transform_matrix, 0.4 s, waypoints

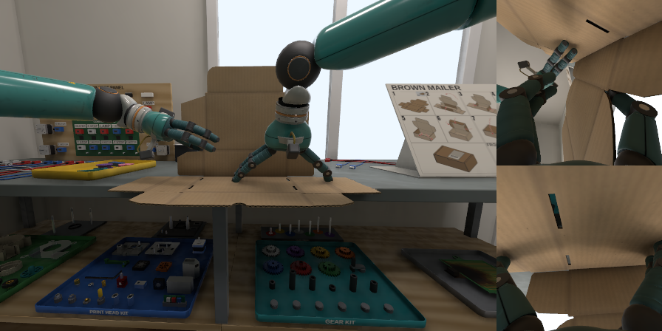R 604 -58 800, 41 4 -91, -3 100 3, 126, tips 0 -103 125, 12 103 128, -12 100 130. L 623 109 879, 13 -91 -39, 94 24 -26, 67, tips 0 42 145, 12 -42 147, -12 -42 147. Base. Head 2 8. Camera 179 3 897, 99 3 -14, 3 -100 0
right matrix: -0.913 -0.026 0.408 0.604 -0.012 0.999 0.037 -0.058 -0.409 0.029 -0.912 0.800; gripper: 0.126; thumb: 0.000 -0.103 0.125; index: 0.012 0.103 0.128; middle: -0.012 0.100 0.130
left matrix: -0.328 0.936 0.130 0.623 0.328 0.242 -0.913 0.109 -0.886 -0.257 -0.387 0.879; gripper: 0.067; thumb: 0.000 0.042 0.145; index: 0.012 -0.042 0.147; middle: -0.012 -0.042 0.147
base: 0.000 0.000 0.000
head: 0.035 0.140

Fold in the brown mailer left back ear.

right matrix: -0.915 -0.030 0.402 0.603 -0.022 0.999 0.025 -0.058 -0.403 0.014 -0.915 0.788; thumb: 0.000 -0.099 0.127; index: 0.012 0.100 0.130; middle: -0.012 0.103 0.128
left matrix: -0.419 0.864 0.278 0.643 0.373 0.443 -0.815 0.119 -0.828 -0.238 -0.508 0.854; gripper: 0.066; thumb: 0.000 0.040 0.145; index: 0.012 -0.043 0.147; middle: -0.012 -0.043 0.147
head: 0.034 0.139
